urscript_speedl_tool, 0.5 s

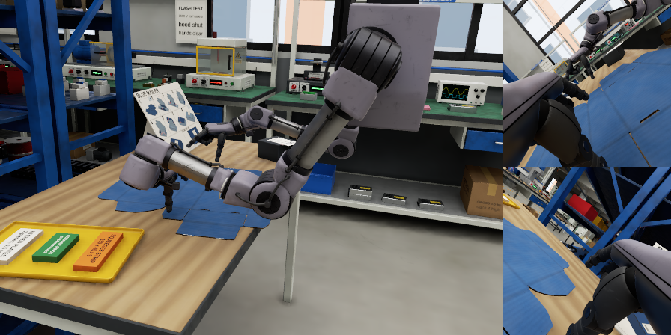R -157 414 1463, -49 87 -9, -85 -50 -17, 71, tips 15 -12 123, 26 105 124, 5 44 74, -11 40 67, -27 38 59. L -199 442 1126, 11 87 49, -18 50 -85, 70, tips 15 11 123, 26 -104 125, 5 -44 75, -11 -40 66, -27 -38 60. Base. Camera 498, 1 30 95, 100 -4 0

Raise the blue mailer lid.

speedl(in_tool([0.180, 0.114, 0.132, 0.67, 0.18, -0.66]), a=5) # right
rq_move(66) # right
set_thumb([0.000, 0.000, 0.000]) # right
set_index([0.000, 0.000, 0.000]) # right
set_middle([0.000, 0.000, 0.000]) # right
set_ring([0.000, 0.000, 0.000]) # right
set_little([0.000, 0.000, 0.000]) # right
speedl(in_tool([-0.180, 0.052, 0.003, -0.50, -0.18, -0.56]), a=5) # left
rq_move(133) # left
set_thumb([0.000, -0.034, -0.010]) # left
set_index([-0.002, 0.025, 0.002]) # left
set_middle([0.000, 0.000, 0.000]) # left
set_ring([0.000, 0.000, 0.000]) # left
set_little([0.000, 0.000, 0.000]) # left
set_base([0.000, 0.000, 0.000])
